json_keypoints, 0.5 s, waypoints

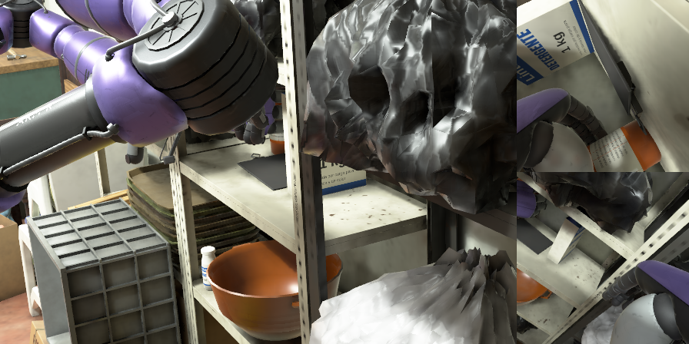R 525 -205 232, 1 0 -100, 100 -3 1, 168, tips 26 -16 217, 37 179 219, 7 181 219, -22 181 213, -49 179 181. L 952 311 95, 84 49 -21, -50 86 0, 77, tips 28 -30 217, 36 -133 219, 7 -133 219, -22 -132 212, -48 -131 191. Camera 58 -1507 614, 39 87 -31, 90 -43 -7
{"right": {"points": [524.0, -204.8, 351.9, 431.3, -202.3, 230.9, 619.2, -207.2, 232.9], "thumb": [26.2, -15.8, 216.9], "index": [36.8, 179.0, 219.2], "middle": [7.0, 180.7, 219.2], "ring": [-21.9, 181.2, 212.8], "little": [-49.0, 178.6, 181.2]}, "left": {"points": [850.8, 252.0, 119.9, 927.7, 353.0, 95.2, 976.5, 269.5, 94.9], "thumb": [28.1, -30.1, 217.4], "index": [36.2, -133.3, 219.1], "middle": [6.9, -132.9, 219.1], "ring": [-22.3, -132.4, 212.5], "little": [-47.9, -131.0, 191.4]}}

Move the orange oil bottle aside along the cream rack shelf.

{"right": {"points": [523.3, -163.0, 338.1, 479.4, -149.0, 206.9, 611.4, -189.3, 233.7], "thumb": [26.4, 10.1, 217.8], "index": [36.7, 153.2, 219.4], "middle": [7.0, 155.6, 219.2], "ring": [-21.8, 156.0, 212.8], "little": [-48.8, 165.0, 187.7]}, "left": {"points": [850.8, 253.2, 118.4, 923.6, 361.4, 93.3, 980.8, 263.2, 93.5], "thumb": [28.5, -20.0, 217.5], "index": [36.3, -143.7, 219.2], "middle": [6.8, -142.1, 219.3], "ring": [-22.5, -143.5, 212.7], "little": [-47.9, -143.8, 191.4]}}
